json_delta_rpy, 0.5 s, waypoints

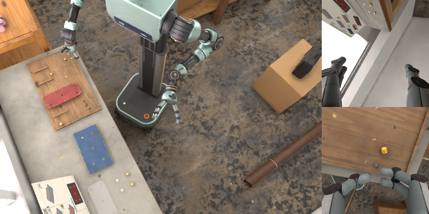R 232 -442 902, 7 -10 -99, -24 -97 8, 18, tips 0 -18 129, 12 17 130, -12 17 130. L 384 370 1171, 90 36 -23, -43 78 -45, 126, tips 0 75 145, 12 -74 147, -12 -74 147. Base. Camera 857 500 2539, -35 -13 -93, -50 86 7

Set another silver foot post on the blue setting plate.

{"right": {"position": {"x": 11.3, "y": -5.1, "z": -35.5}, "rotation": {"roll": 5.6, "pitch": 4.2, "yaw": -2.6}, "grip": 0.12, "thumb": {"thumb_x": 0.0, "thumb_y": 0.9, "thumb_z": -0.4}, "index": {"index_x": 0.0, "index_y": -1.5, "index_z": -0.6}, "middle": {"middle_x": 0.0, "middle_y": -1.5, "middle_z": -0.6}}, "left": {"position": {"x": 0.9, "y": -0.5, "z": -0.1}, "rotation": {"roll": 0.0, "pitch": 0.1, "yaw": 0.0}}, "base": {"forward": 0.0, "left": -0.1, "turn_left": 0.0}}
